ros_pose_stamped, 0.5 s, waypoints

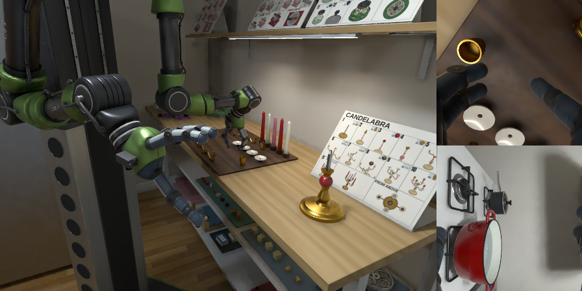R 436 -285 343, 97 -18 -14, 14 -2 99, 126, tips 0 -75 146, 12 74 147, -12 74 147. L 202 488 89, 3 -3 -100, -100 8 -4, 44, tips 0 31 145, 12 -30 146, -12 -30 146. Base. Camera 612 -606 535, -38 85 -36, 91 41 0
right_pose: {position: {x: 0.4361, y: -0.2851, z: 0.3427}, orientation: {x: 0.579, y: 0.484, z: 0.419, w: 0.506}}
right_gripper: {position: 0.1261}
right_thumb: {thumb_x: 0.0000, thumb_y: -0.0749, thumb_z: 0.1456}
right_index: {index_x: 0.0115, index_y: 0.0737, index_z: 0.1467}
right_middle: {middle_x: -0.0115, middle_y: 0.0737, middle_z: 0.1467}
left_pose: {position: {x: 0.2022, y: 0.4882, z: 0.0890}, orientation: {x: -0.679, y: 0.734, z: -0.025, w: 0.001}}
left_gripper: {position: 0.0436}
left_thumb: {thumb_x: 0.0000, thumb_y: 0.0307, thumb_z: 0.1454}
left_index: {index_x: 0.0115, index_y: -0.0299, index_z: 0.1463}
left_middle: {middle_x: -0.0115, middle_y: -0.0301, middle_z: 0.1464}
base: {forward: 0.0000, left: 0.0000, turn_left: 0.000}

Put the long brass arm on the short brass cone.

right_pose: {position: {x: 0.4359, y: -0.2851, z: 0.3428}, orientation: {x: 0.579, y: 0.483, z: 0.419, w: 0.505}}
right_thumb: {thumb_x: 0.0000, thumb_y: -0.0748, thumb_z: 0.1456}
right_index: {index_x: 0.0115, index_y: 0.0736, index_z: 0.1468}
right_middle: {middle_x: -0.0115, middle_y: 0.0736, middle_z: 0.1468}
left_pose: {position: {x: 0.0276, y: 0.5179, z: 0.0592}, orientation: {x: -0.867, y: 0.499, z: 0.001, w: 0.001}}
left_gripper: {position: 0.0439}
left_thumb: {thumb_x: 0.0000, thumb_y: 0.0310, thumb_z: 0.1460}
left_index: {index_x: 0.0115, index_y: -0.0301, index_z: 0.1463}
left_middle: {middle_x: -0.0115, middle_y: -0.0303, middle_z: 0.1465}
